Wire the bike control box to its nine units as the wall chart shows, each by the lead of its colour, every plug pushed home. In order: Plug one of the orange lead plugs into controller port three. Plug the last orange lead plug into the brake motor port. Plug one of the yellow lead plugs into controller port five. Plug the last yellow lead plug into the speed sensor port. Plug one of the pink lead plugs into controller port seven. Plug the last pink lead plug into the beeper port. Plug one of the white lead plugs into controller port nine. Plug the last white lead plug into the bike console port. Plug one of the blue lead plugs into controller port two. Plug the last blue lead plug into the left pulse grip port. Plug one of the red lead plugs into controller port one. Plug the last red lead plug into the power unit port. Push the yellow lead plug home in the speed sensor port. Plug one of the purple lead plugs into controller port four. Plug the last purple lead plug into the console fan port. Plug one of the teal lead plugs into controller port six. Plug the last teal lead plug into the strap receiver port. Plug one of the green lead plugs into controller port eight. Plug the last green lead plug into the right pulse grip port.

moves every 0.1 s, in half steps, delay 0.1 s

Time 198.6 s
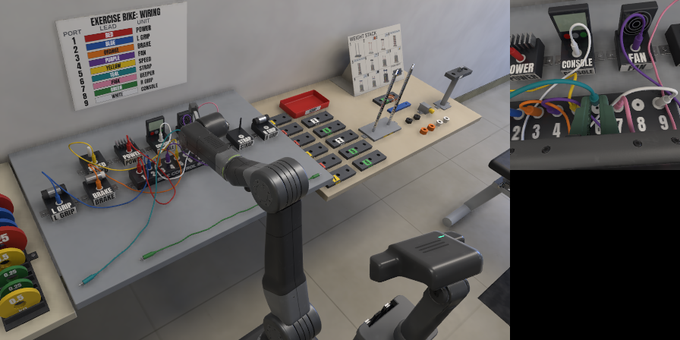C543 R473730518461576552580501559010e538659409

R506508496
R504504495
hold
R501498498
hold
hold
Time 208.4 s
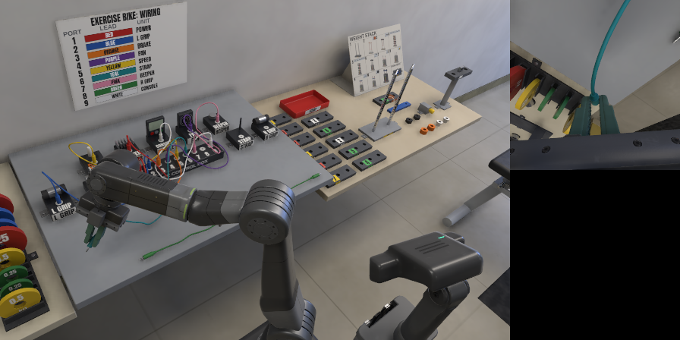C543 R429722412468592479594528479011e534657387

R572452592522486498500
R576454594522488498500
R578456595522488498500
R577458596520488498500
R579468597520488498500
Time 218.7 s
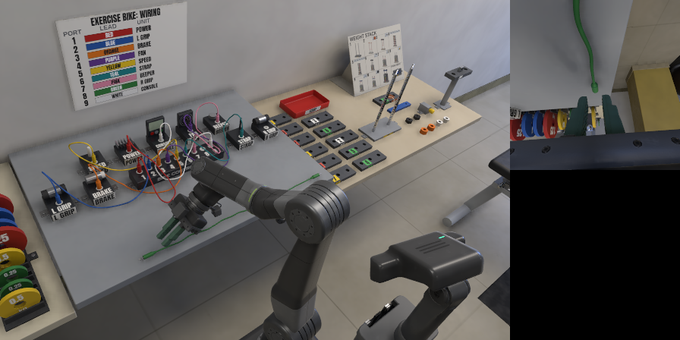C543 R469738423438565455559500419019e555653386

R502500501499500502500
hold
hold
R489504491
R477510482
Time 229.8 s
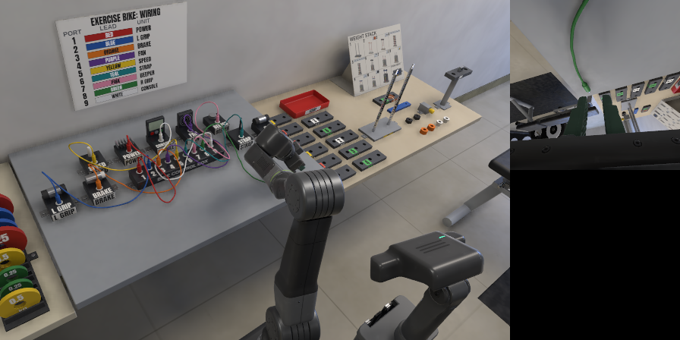C543 R574732507555573541450489586019e555655399

R539534499496482477500
R522520500499490487500
R507508499500496494500
hold
hold
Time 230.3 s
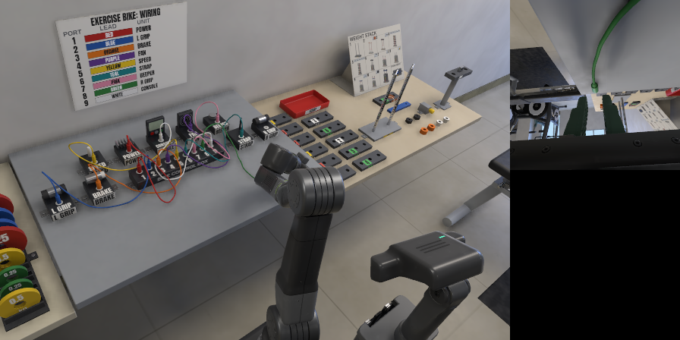C543 R582738507561564547439500579019e556655402

hold
R512504507
R524510516
R533516524
R536520528
R528522520
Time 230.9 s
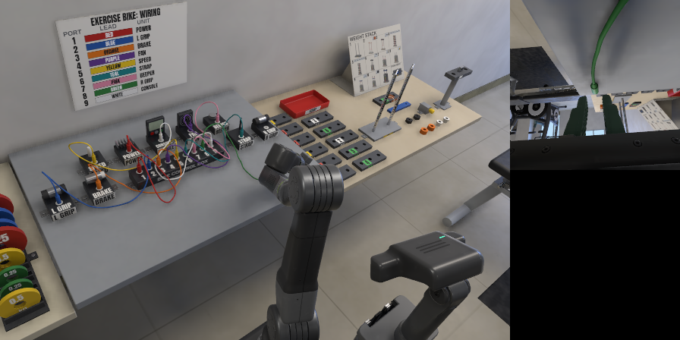C543 R586741510561564547439500579019e557656406

R515520511
R507514503
R502510501
R501506498
R501504498
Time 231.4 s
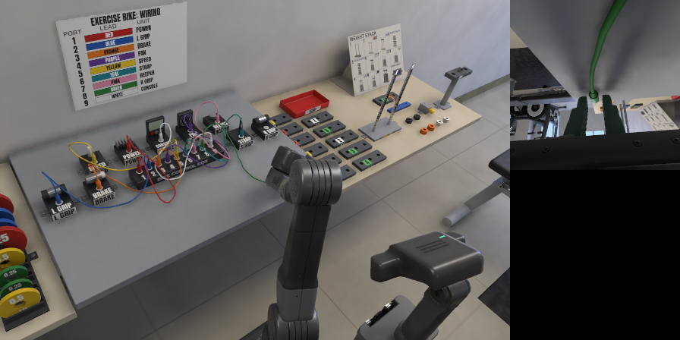C543 R591746514561564547439500579019e558658411

hold
hold
R499498497500498500481
hold
hold
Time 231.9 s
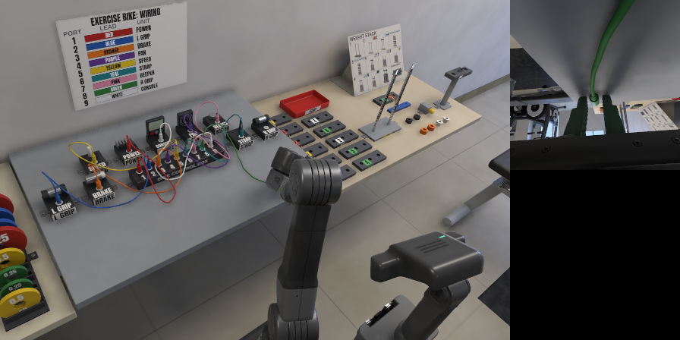C543 R591746514560564547439500579019e558658411

R500498500
hold
hold
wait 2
R498492499501502503500
R497484501502504505500
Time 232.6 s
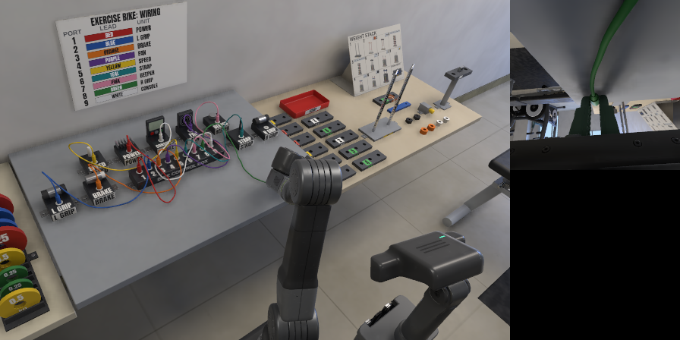C543 R591746514560564547439500579011e558657411

R493472508503512514500
R487462516503518525500
R479456524503524534500
R476454527506528539500
R475454529505530541500
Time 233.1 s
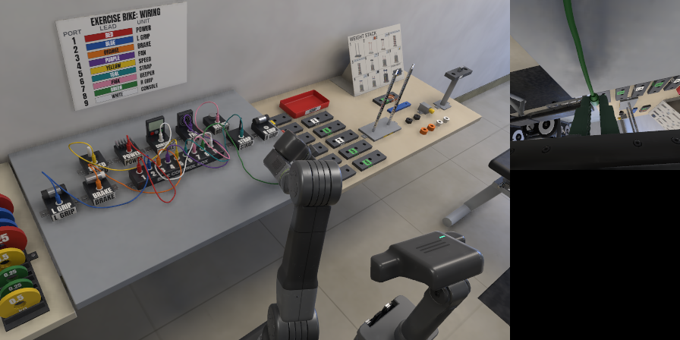C543 R587737518552576540454485588011e557658411

R475454529505530541500
R473454530507530542500
R469452533507530542500
R464454539505530541500
R460458546505530541500
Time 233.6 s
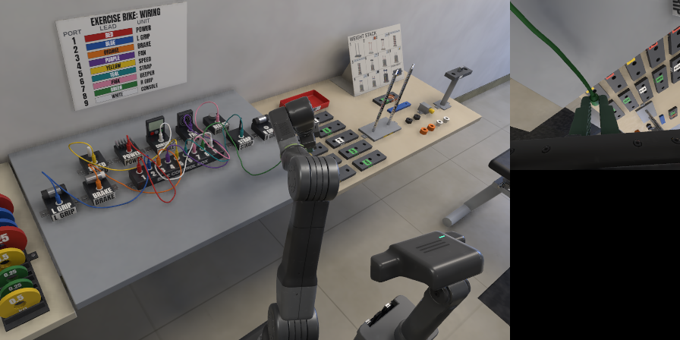C543 R579724528529590533491469595011e557660419

R455460551506530543500
R451460556506530543500
R451458558507530542500
R451458558507530542500
R453460556509530542500
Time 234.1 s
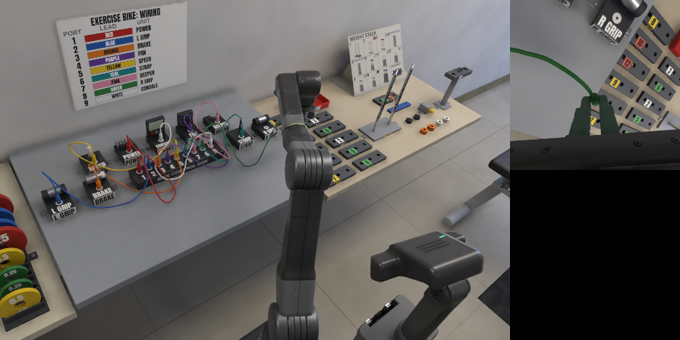C543 R566713543500594533532469589011e557667434

R453466556509530542500
R455490553507528542500
R460520551507528542500
R467552545507530542500
R471572538508530540500
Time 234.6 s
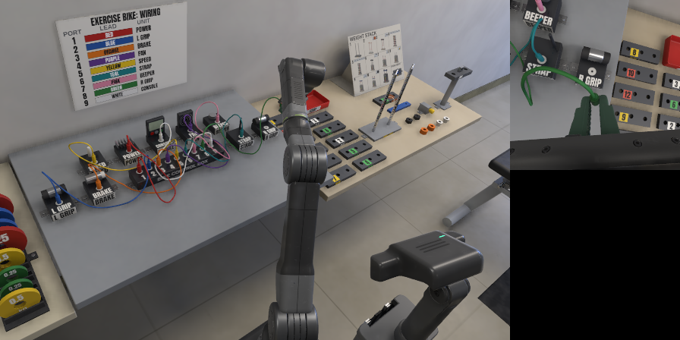C543 R554712559474587542565484574011e558673442

R473576534507526535500
R476568531506520528500
R481552525504512517500
R486536518501506507500
R490522509
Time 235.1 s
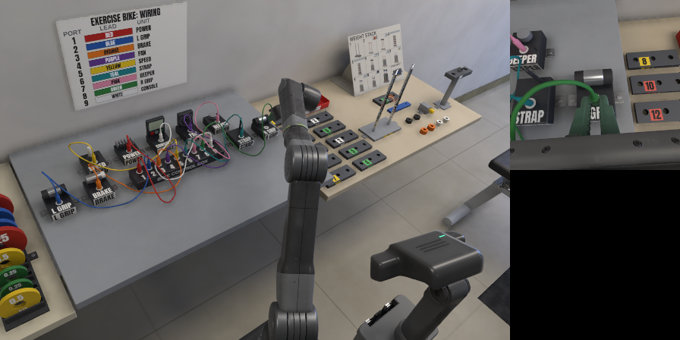C543 R547730568461577551580500560011e559676446

R494512504
R497502501
hold
hold
hold
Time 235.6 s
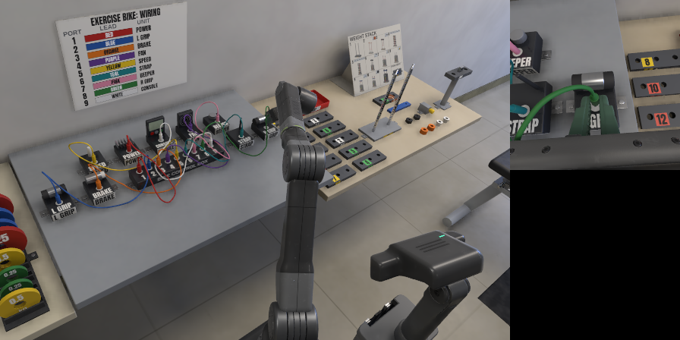C543 R546733570461577551581501559011e558677447

hold
hold
R500498496
hold
R499496497
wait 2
R500504496
R498510495
R499512497
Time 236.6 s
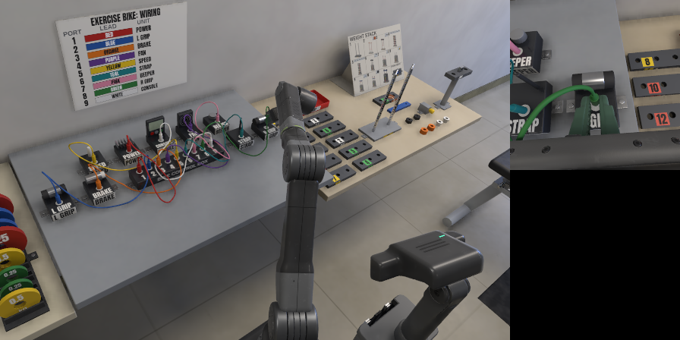C543 R546733569461577551581501559011e558676447

R499512497
R499512497
R500510496
hold
hold
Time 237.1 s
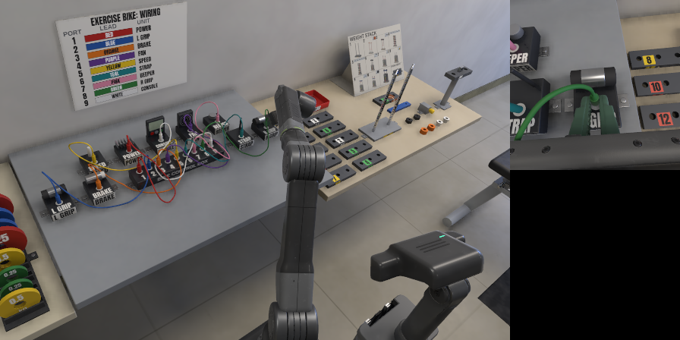C543 R546736569461576552581500559011e558676447

hold
R499514497
R499520497
R500520496
R499524497
R499524497
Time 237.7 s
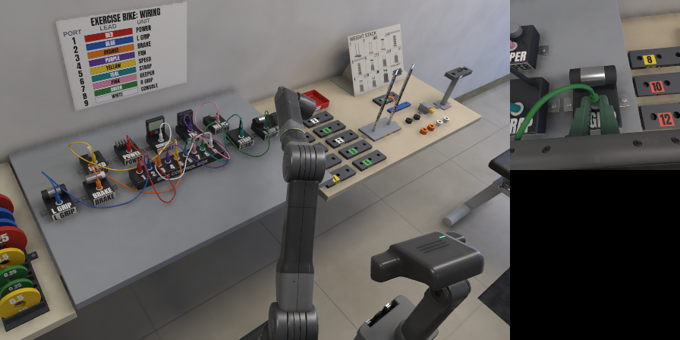C543 R546737569461575553581500559011e558676447

hold
R500506496
R500498496
R500496496
R500494496
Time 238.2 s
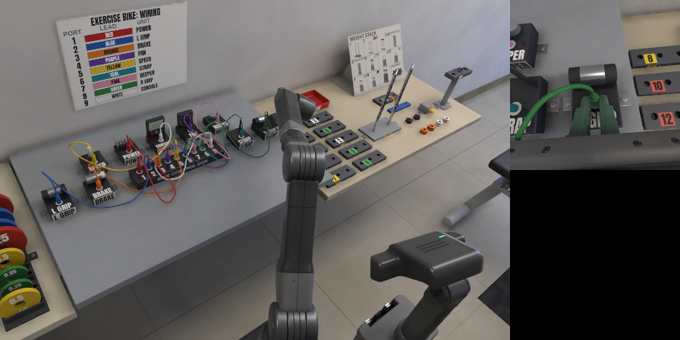C543 R546738570461576552581501559011e558677447

hold
hold
R500494496500500500510
R500494496500500500508
hold
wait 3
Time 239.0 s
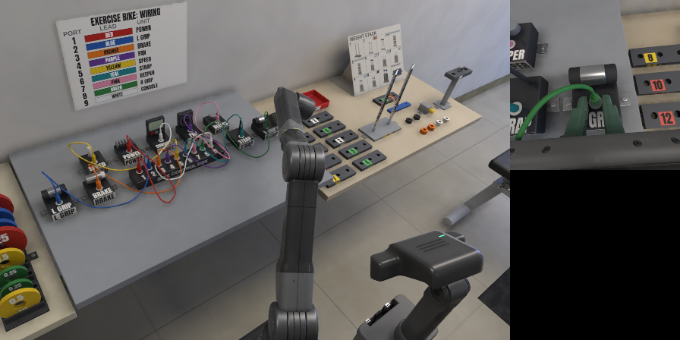C543 R546738569462577552581501559019e558677447

R502496496
R506486490
R515468478
R526448463
R534428449498500499500
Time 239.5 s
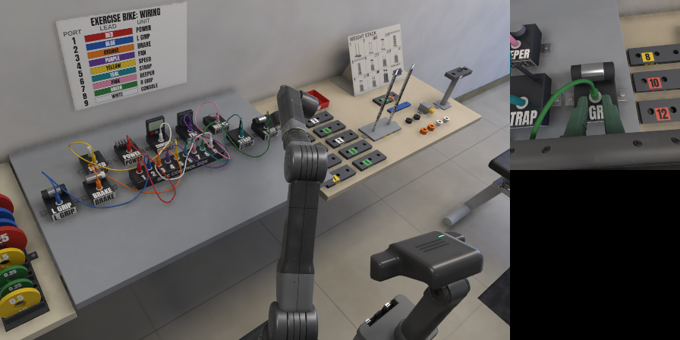C543 R550731565462576552581501559019e560673442

R541414441496500498500
R537412435495500496503
R526418431495500496500
R499432428495500496514
R466452425
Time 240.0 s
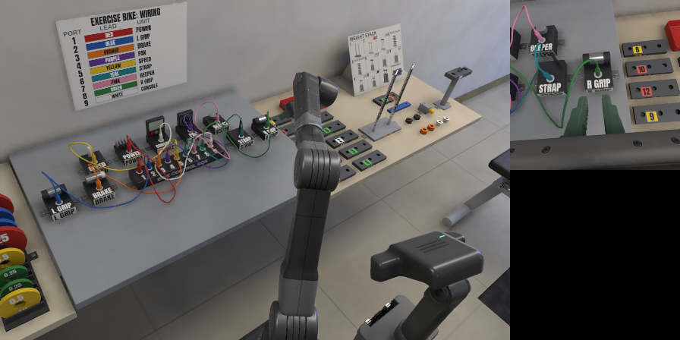C543 R558711549464579549581501559022e562665430

R440466424497498497513
R428472423495498496500
R424476421494500498512
R424476421496500498500
R424474421497500497512
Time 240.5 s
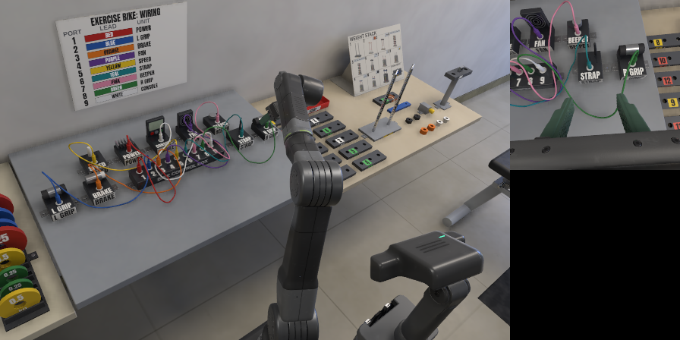C543 R540703528466582546581500559057e558657410

R423476423495500496500
R423476423494500498513
R426476422496500498500
R426476422496498498512
R423476423496498498500
